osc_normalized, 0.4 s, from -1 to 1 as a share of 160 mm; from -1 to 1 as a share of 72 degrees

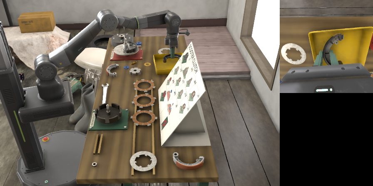R 803 -18 48, 0 0 -100, -20 -98 0, 22. Base. Camera 224 -1579 929, 19 80 -57, 97 -26 -4

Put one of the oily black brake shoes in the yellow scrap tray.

[0.012, -0.002, -0.150, 0.001, -0.002, -0.005, 1.00, 0.000, 0.000, 0.000]
